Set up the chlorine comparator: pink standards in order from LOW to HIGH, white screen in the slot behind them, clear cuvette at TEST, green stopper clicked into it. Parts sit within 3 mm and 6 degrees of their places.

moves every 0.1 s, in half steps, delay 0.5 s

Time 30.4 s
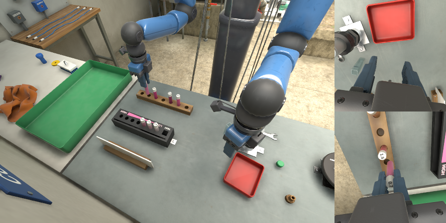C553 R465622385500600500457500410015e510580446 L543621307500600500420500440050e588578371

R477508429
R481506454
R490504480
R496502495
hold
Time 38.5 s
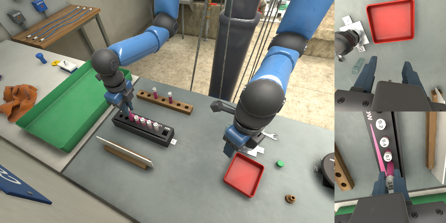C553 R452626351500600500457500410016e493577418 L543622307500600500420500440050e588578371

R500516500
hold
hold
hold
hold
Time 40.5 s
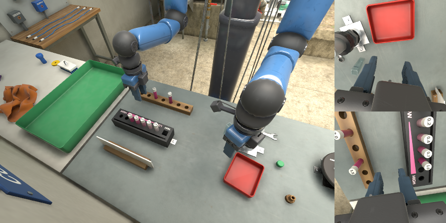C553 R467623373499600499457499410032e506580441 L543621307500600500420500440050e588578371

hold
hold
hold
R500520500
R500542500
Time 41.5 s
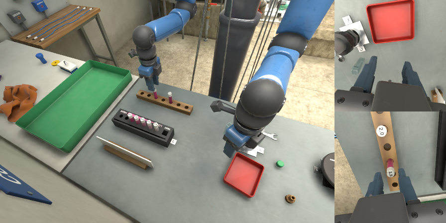C553 R475632387500600500457500410032e515578456 L543621307500600500420500440050e588578371

R500498503500500500481
hold
R500500500
hold
hold
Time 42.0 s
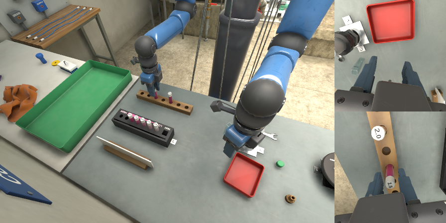C553 R475637386500600500457500410032e515578456 L543622307500600500420500440050e588578371

hold
hold
R500500500500500500497
R500500500500500500497
R500500500500500500497
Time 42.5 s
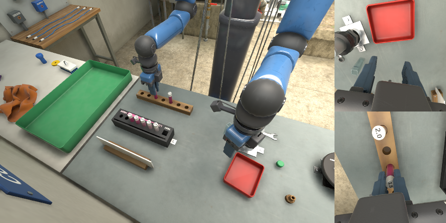C553 R475637387500600500457500410016e515578456 L543621307500600500420500440050e588578371

R500500500500500500497
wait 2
R500500500500500500497
R500500500500500500497
R500500500500500500497
R500500500500500500497
R500500500500500500497
R500488500500500500497
R500466500500500500497
R494442495500500500497
R480424483
R460434463
R436464441
R423488429
R419496424
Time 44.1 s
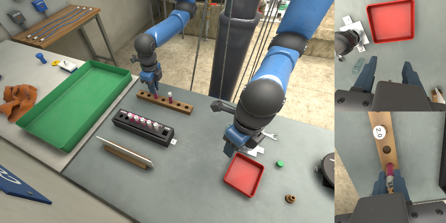C553 R474632387500600500457500410016e515578455 L543621307500600500420500440050e588578371

R426502422
R436506421
R452508430
R469508448
R483506468
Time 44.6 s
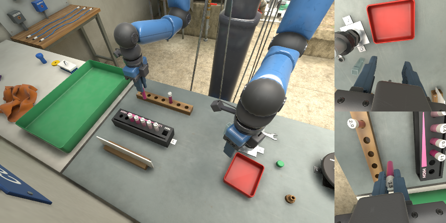C553 R459621373500600501457501410016e502580434 L543621307500600500420500440050e588578371

R495502486
R501500498499500502497
R502498501499500502497
R500498503500500500497
R500500500500500500497
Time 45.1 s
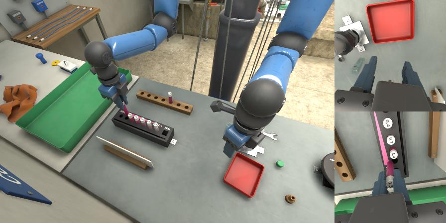C553 R445623355500600501457501410016e491577418 L543622307500600500420500440050e588578371

R500500500500500500497
hold
hold
R500508500500500500497
R500518500500500500497
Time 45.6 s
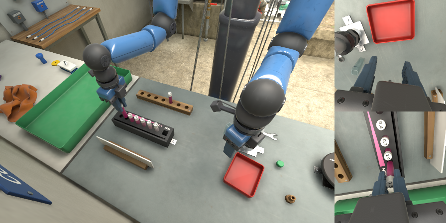C553 R445623354500600500457500410016e491577418 L543621307500600500420500440050e588578371

R502522501
R502526501
R500534500500500500497
R500540500
R500536500
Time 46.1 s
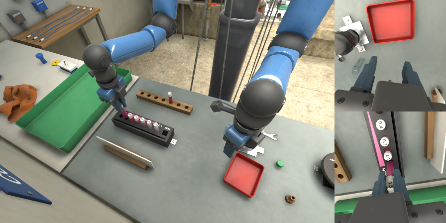C553 R445624354500600500457500410016e491577418 L543621307500600500420500440050e588578371

R500528500498500499516
R500516500
hold
hold
hold
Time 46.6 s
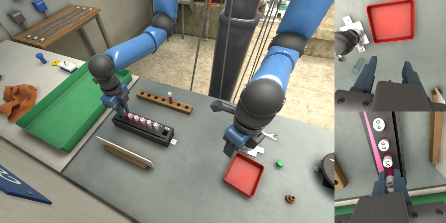C553 R445633354500600501457500410016e491577419 L543621307500600500420500440050e588578371

hold
R500478500
R503456502
R520442510
R543438516
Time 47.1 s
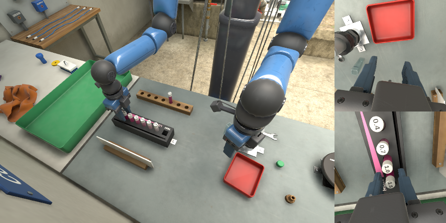C553 R445636354500600500457500410032e491577419 L543621307500600500420500440050e588578371

R569460528
R590486536
R598500539
R599502540
R597502540
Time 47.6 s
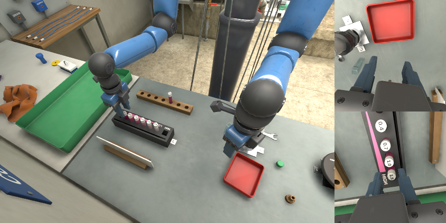C553 R448626355500600500457500410032e494578422 L543622307500600500420500440050e588578371

R594502541
R588508546
R575514550
R552518545
R529516536
